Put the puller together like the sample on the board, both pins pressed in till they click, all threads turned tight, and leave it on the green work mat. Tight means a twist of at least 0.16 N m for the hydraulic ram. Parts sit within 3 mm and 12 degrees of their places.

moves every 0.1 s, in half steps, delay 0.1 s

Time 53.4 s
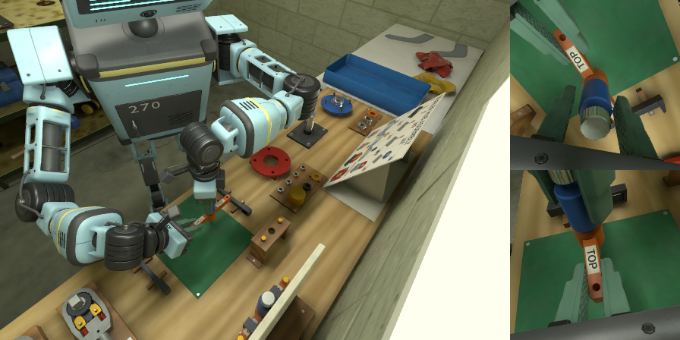C549 R477662342552561560576500435014e383647346 L483651351501600499471501596040e540597403

L500500500499388502500
L500500500499386502500
L500500500499386502500
L500500500499388502500e501488503
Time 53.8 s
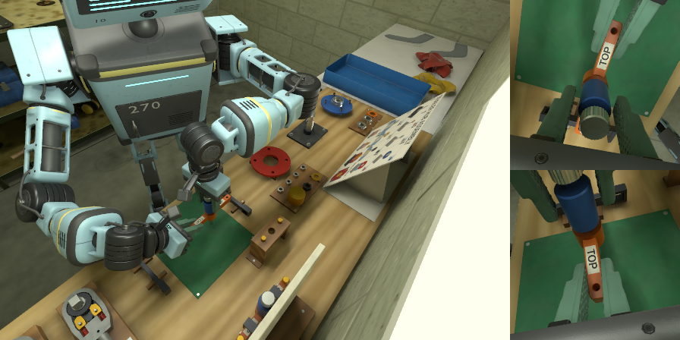C549 R477662342552561560576500435014e383647346 L483651351501600499408501540040e540597403

L500500500501388503500
L500498500501388503500
L499502502500388500500
L500500500500388500500
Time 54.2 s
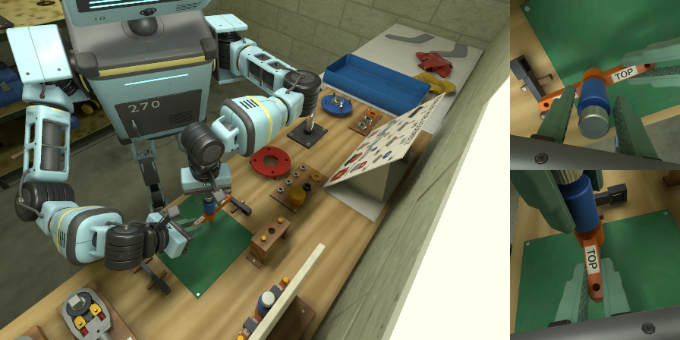C549 R477662342552561560576500435014e383646346 L483651351500600499410500457040e540595403

L500500500499388502500
L500500500499388502500
L500500500499388502500
L500500500501388503500e498490499
